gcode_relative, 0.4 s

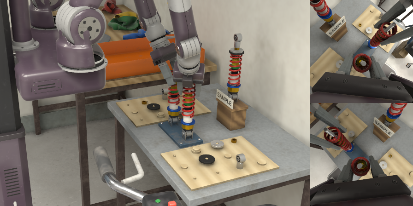R 456 -57 184, 28 42 -86, 83 -56 0, 47. L 456 49 184, 25 -45 -86, -87 -49 0, 48. Base. Camera -260 -1369 840, 37 82 -43, 91 -40 1

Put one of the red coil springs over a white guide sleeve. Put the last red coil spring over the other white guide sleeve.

T1 G91 G1 X0.3 Y-0.4 Z-16.9 A0.0 B0.0 C0.0 S37.2
T2 G91 G1 X-0.1 Y-0.1 Z-16.6 A0.0 B0.0 C0.0 S37.8
